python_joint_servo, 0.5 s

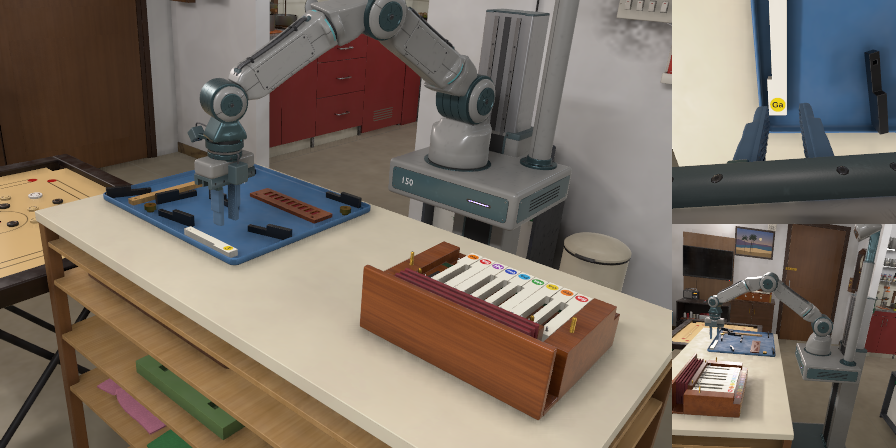R joints 5 52 -11 70 10 58 68, 687 -125 80, 0 -1 -100, -100 -8 0, 28. Torso joints 522. Base. Camera 1388 765 551, -69 -60 -39, -67 74 4
arm.servo_j([0.089, 0.912, -0.193, 1.228, 0.175, 1.013, 1.187])
arm.gripper.move(0.028)
torso.move(0.522)
base.move(0.000, 0.000, 0.000)

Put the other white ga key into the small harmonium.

arm.servo_j([0.117, 0.949, -0.209, 1.174, 0.192, 1.029, 1.223])
